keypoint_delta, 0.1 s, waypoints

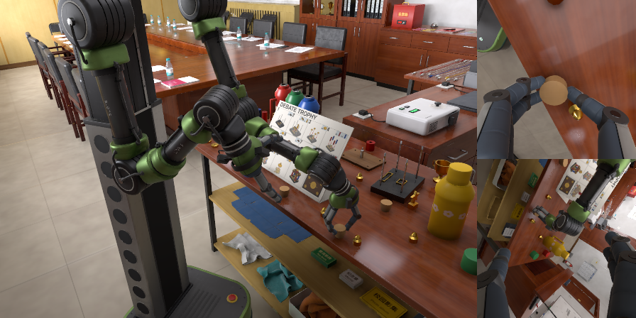R 68 419 752, 56 60 57, 3 -70 71, 126, tips 0 -75 146, 12 74 147, -12 74 147. L 291 739 914, -1 100 0, 99 1 13, 27, tips 0 21 144, 12 -23 146, -12 -24 146. Base. Camera 776, -2 46 89, 100 5 0

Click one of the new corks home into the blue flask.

R500500500500500500500500500 L495447518487499500516500503t500471485i500525491m500527490 B500500500
